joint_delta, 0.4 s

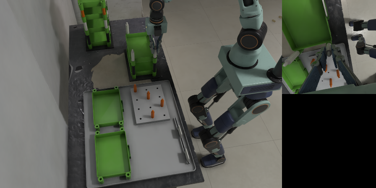R joints 38 21 19 113 -10 47 -103, 430 -165 214, -1 -1 -100, -100 0 1, 15. Torso joints 371. Base. Camera 653 800 1128, -9 -60 -80, -99 16 -1

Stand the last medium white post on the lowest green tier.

R498510497503496488503485
